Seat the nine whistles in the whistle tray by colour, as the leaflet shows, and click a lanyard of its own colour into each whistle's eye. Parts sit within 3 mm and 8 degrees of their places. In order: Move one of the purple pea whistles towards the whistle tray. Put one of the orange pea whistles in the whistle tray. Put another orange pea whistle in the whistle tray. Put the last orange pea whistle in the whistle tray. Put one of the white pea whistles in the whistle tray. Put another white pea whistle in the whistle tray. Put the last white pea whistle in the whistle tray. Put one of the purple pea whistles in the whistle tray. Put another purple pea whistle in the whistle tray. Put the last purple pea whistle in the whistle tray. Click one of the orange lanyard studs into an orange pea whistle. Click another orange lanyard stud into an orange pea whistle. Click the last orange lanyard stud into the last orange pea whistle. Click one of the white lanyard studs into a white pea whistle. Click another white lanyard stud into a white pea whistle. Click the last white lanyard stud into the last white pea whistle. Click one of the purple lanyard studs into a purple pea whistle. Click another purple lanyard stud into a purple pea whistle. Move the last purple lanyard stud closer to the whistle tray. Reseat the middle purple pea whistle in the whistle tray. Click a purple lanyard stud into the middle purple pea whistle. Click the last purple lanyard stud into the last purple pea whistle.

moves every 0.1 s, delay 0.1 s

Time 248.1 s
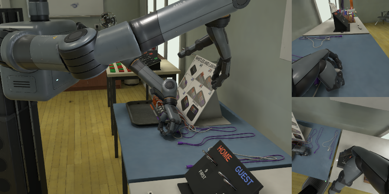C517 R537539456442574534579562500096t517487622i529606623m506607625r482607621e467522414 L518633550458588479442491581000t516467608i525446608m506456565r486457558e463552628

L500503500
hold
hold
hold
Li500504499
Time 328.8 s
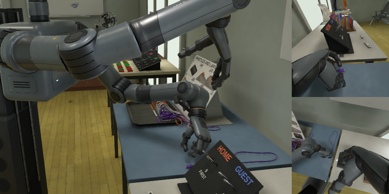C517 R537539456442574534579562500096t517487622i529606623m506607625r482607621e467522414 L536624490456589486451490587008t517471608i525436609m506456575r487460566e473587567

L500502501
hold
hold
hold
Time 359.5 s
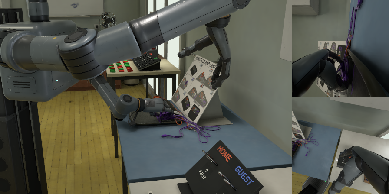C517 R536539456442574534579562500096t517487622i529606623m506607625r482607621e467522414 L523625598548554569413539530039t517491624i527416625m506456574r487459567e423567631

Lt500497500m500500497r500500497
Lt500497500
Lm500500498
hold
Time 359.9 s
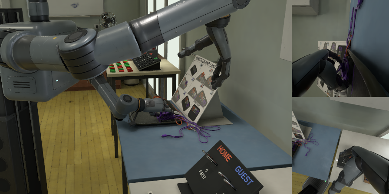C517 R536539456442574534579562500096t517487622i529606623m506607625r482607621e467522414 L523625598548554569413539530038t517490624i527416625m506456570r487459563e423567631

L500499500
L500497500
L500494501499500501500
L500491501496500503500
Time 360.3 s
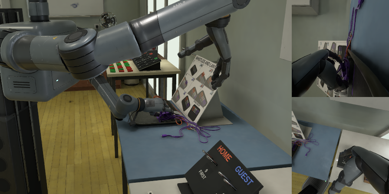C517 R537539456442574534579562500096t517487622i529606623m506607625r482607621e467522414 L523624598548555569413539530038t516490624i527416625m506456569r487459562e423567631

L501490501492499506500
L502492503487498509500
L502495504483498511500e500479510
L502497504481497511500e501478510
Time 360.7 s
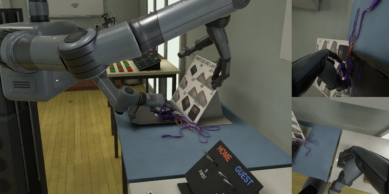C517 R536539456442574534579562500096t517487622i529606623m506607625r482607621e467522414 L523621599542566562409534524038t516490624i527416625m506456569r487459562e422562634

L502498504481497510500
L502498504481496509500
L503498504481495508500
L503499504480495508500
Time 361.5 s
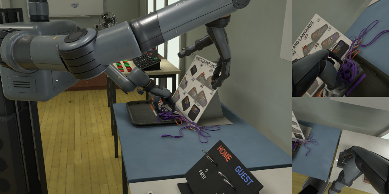C517 R537539456442574534579562500096t517487622i529606623m506607625r482607621e467522414 L524621601515598514401516497035t517488624i527419625m506456569r487459562e421546639

L501501506480493504500t500501500i500501500m500500506r500500505
L501501505480493503500t500499500i500503500m500500505
L501502506480493503500t500501500i500499500m500500505
L501502505482493502500
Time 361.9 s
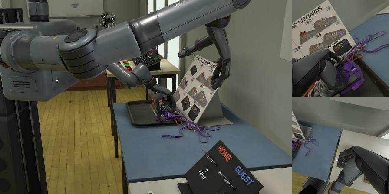C517 R536539456442574534579562500096t517487622i529606623m506607625r482607621e467522414 L525621603509598485402506484032t517487624i526421625m506456573r487460565e419543640

L502501504487494501500
L501501503492496501500
L500501502496498500500
hold
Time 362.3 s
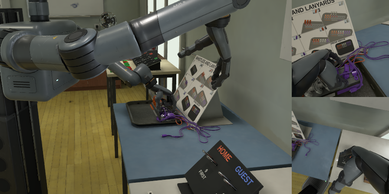C517 R537539456442574534579562500096t517487622i529606623m506607625r482607621e467522414 L525622604509593465403500475033t517487624i527420625m506456575r487459567e419541640

hold
hold
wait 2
L500499499502501500500t500505500i500495500
L500499498505502500500t500511500i501490500
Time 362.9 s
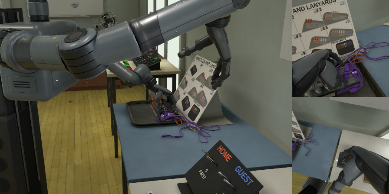C517 R537539456442574534579562500096t517487622i529606623m506607625r482607621e467522414 L525622604509593464403500474033t517487624i527420625m506456575r487459567e418542640

L500499497510504500500
L500499496514505500500e508497501
L501498496517506500500e509498501
L501498496519506499500e509502500
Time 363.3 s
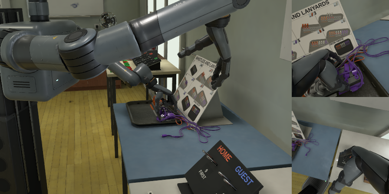C517 R536539456442574534579562500096t517487622i529606623m506607625r482607621e467522414 L525622603508597477402503480048t517497624i527410625m506456575r487459567e420541640

L500499495519506498500e509505499
L500499495519506498500
L500500495519506498500
L500500495519505497500
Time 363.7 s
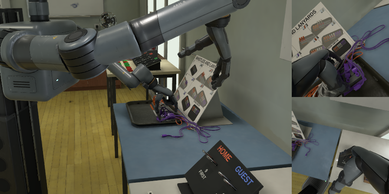C517 R537539456442574534579562500096t517487622i529606623m506607625r482607621e467522414 L526621602509600501401509489049t517498624i528410625m506456575r487459567e424543640

L499500495519505496500
L499500496519505496500
L499500496517504496500
L500500496515503496500
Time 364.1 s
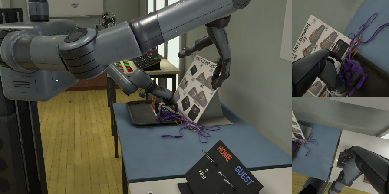C517 R537539456442574534579562500096t517487622i529606623m506607625r482607621e467522414 L526621601514594529401515500049t517498624i528410625m506456575r487459567e427548639

L500501497510502497500
L500501499505502499500
hold
L500502500500500500500
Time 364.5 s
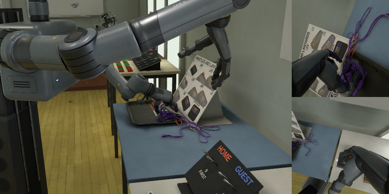C517 R537539456442574534579562500096t517487622i529606623m506607625r482607621e467522414 L526621600521586547402519508049t517498624i528410625m506456575r487459567e429553637

L500504500
L500505500
L500506500e502501500
L500506500
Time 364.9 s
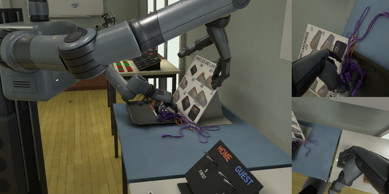C517 R536539456442574534579562500096t517487622i529606623m506607625r482607621e467522414 L526622600521586547402519508049t517498624i528410625m506456575r487459567e429554637

L500506500
L499504500
L499502500
hold
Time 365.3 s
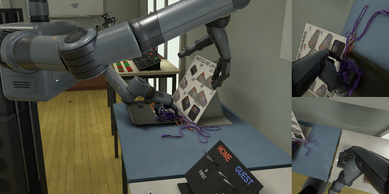C517 R537539456442574534579562500096t517487622i529606623m506607625r482607621e467522414 L526625600521586547402519508049t517498624i528410625m506456575r487459567e429555637

hold
Lt500498500i500502500
Lt500492500i499507500
L500500500t500499500i500501500
Lt500496500i500503500m500500498r500500498
Lt500498500i500502500m500500501r500501500
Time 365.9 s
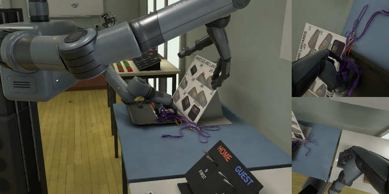C517 R537539456442574534579562500096t517487622i529606623m506607625r482607621e467522414 L526625600521586547402519508042t517494624i527414625m506456575r487459567e429555637

Lm500500501
Lt500497500i500504500m500500501r500500501
Lt500497500i500504500
Li500499500
Lt500499500i500502500m500500499
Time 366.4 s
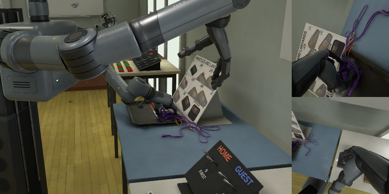C517 R537539456442574534579562500096t517487622i529606623m506607625r482607621e467522414 L526625600521586547402519508039t517492624i527416625m506456575r487460567e429555637

Lt501498500i500503500m500500497r500500498
Li500505500r500500497
Lm500500497
Lt500498500m500500497r500500497
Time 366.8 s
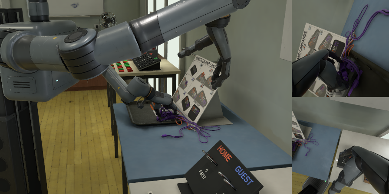C517 R537539456442574534579562500096t517487622i529606623m506607625r482607621e467522414 L526625600521586547402519508039t517491624i527417625m506456573r487460565e429555637

L500499500t500497500m500500497
L500497500r500499498
L500497501496498500500
L500499502491496501500
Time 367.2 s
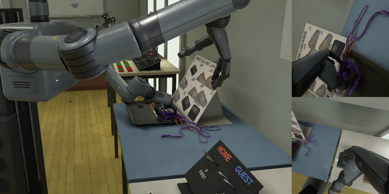C517 R537539456442574534579562500096t517487622i529606623m506607625r482607621e467522414 L526625600521586547402519508039t517492624i527417625m506456570r487460562e429555637

L500499503487494502500
L500499504485493502500
L500500504484493502500t500497500i500504499
L500501505483492503500
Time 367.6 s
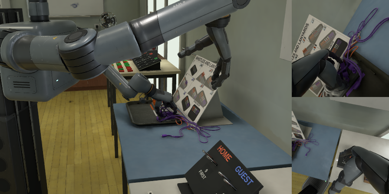C517 R537539456442574534579562500096t517487622i529606623m506607625r482607621e467522414 L526624601515594532402517497037t517491624i527418625m506456569r487459561e427552638

L500502505482492503500t501496500e493493502
L500502505483492502500e493493502
L500501505484492502500
L500501505484493502500t500497500
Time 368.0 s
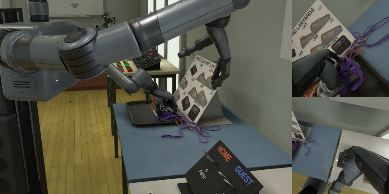C517 R536539456442574534579562500096t517487622i529606623m506607625r482607621e467522414 L526625602510599508402511481037t517490624i527418625m506456569r487459561e424549639

L500501504486494502500t500497500i500504500
L500501503490495501500t500497500i500504500
L500501501494497501500t500497500
Li500501500
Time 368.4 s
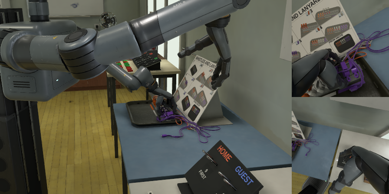C517 R536539456442574534579562500096t517487622i529606623m506607625r482607621e467522414 L526626604507599488404503471031t517487624i526422624m506456569r487459561e421548639

Li500502500
Lm500500501r500500501
Lm500500502r500501502
Lt500501500i500497501
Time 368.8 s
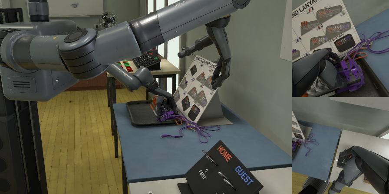C517 R537539456442574534579562500096t517487622i529606623m506607625r482607621e467522414 L526626604507599486405502470028t517485624i526425624m506456569r487459562e421548639

Lt500499500i500501500m500500502r500501502
Lt500501500i500497500
Lt500499500i500501500m500500501r500500501
Lt500503500i500497500m500500501r500500501
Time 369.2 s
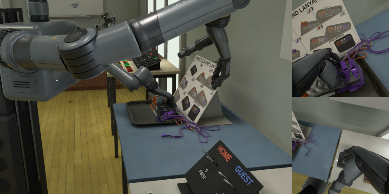C517 R536539456442574534579562500096t517487622i529606623m506607625r482607621e467522414 L526626604507599486405502470029t517485624i526424625m506456572r487460564e421548639

L500500500501500500500t500509500i501491500m500500502r500500502
Lt500514500i501486500m500500503r500500502
Lt500512500i501487500r500500502
hold
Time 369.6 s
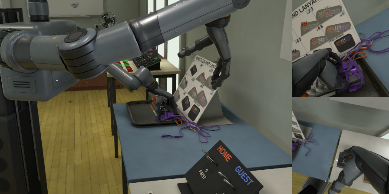C517 R536539456442574534579562500096t517487622i529606623m506607625r482607621e467522414 L526626604507599486405502470040t517492624i527415625m506456574r487460566e421548639

hold
hold
hold
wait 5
L500500500499500500500
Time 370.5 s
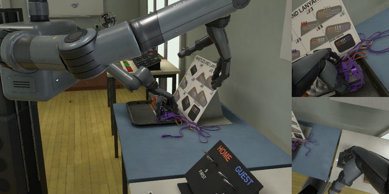C517 R537539456442574534579562500096t517487622i529606623m506607625r482607621e467522414 L526626604507599487405502470051t517500624i528408625m506456575r487460567e421548639

hold
hold
L500499499505500500500t500498500i500503500
L500498497511500500500t500495500i499505500m500500499r500500499
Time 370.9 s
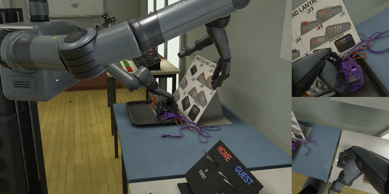C517 R536539456442574534579562500096t517487622i529606623m506607625r482607621e467522414 L526626604506599487405502470051t517500624i528408625m506456575r487460567e421548639

L500498495516500500500t500498500i500502500m500500499r500499500
L500499494519500500500t500494500i499506500r500500499
L501500493520500501500t500501500i500499500m500500501r500500501
L501501494520500501500m500500501
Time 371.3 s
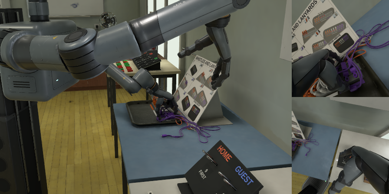C517 R536539456442574534579562500096t517487622i529606623m506607625r482607621e467522414 L526625602506599512405509471044t517495624i527413625m506456574r487459566e425552638

L501501494519501501500e520514493
L500502494518501500500e518514492
L500502495515500500500
L500503497510500501500
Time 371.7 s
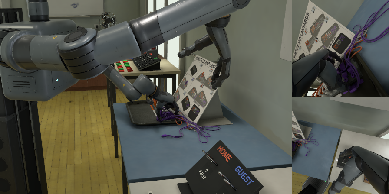C517 R536539456442574534579562500096t517487622i529606623m506607625r482607621e467522414 L526625600506592539404516475047t516497624i527411625m506456575r487460567e434559635

L500503499505500501500
Lt502501500
hold
Lt503501500
hold
L499503501500500499500
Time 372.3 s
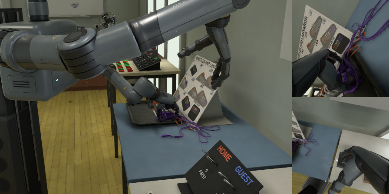C517 R536539456442574534579562500096t517487622i529606623m506607625r482607621e467522414 L526625600505589545404517476047t516497623i527411625m506456575r487460567e437562633

Lt503501500
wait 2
L499504501t504501500
L499505501
L499505501500499500500
hold
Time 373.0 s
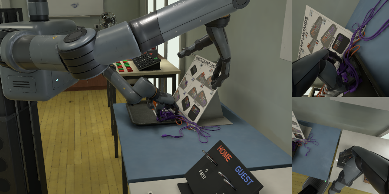C517 R536539456442574534579562500096t517487622i529606623m506607625r482607621e467522414 L526625600505589546404518476047t516497623i527411625m506456575r487460567e436562633

Lt504502501
hold
Lt505502501
hold
Lt503501500i500503500
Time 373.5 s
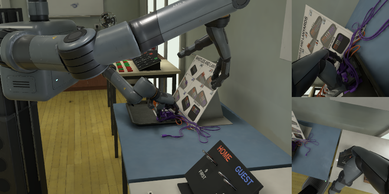C517 R536539456442574534579562500096t517487622i529606623m506607625r482607621e467522414 L526625600504589546405517476046t516496624i527411625m506456575r487460567e437562632

Lt501494500i499505500
Lt501491500
L499505502499500499500t501492500i499505500
Lt501503500i500501500
Lt501502500i500505500m500500499r500500499
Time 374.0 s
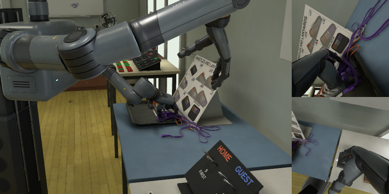C517 R536539456442574534579562500096t517487622i529606623m506607625r482607621e467522414 L526626600505589546405517476038t516490624i527415625m506456575r487460567e437562632

Lt501499500i500506500m500500497r500500497
Lt501498500
Lt501497500i500505500m500500497r500500497
L499502501m500500497r500500497
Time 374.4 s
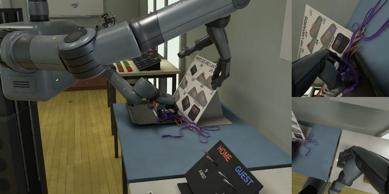C517 R536539456442574534579562500096t517487622i529606623m506607625r482607621e467522414 L526626600505589546405518476038t516491624i527417625m506456573r487460565e437562632

L499500501m500500497r500500497
L499498501m500500497r500500497
L499496501
L500496501497500500500t500496500i500505500m500500498r500499498
